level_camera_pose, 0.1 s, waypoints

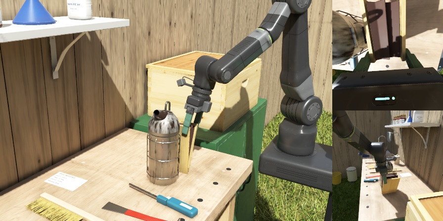R 95 470 1155, -24 97 -8, 46 19 87, 78. Camera 611, 1 33 94, 100 -2 0
R524617539476597492546519587078

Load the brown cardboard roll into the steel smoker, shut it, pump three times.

R525618540475596489546522586094
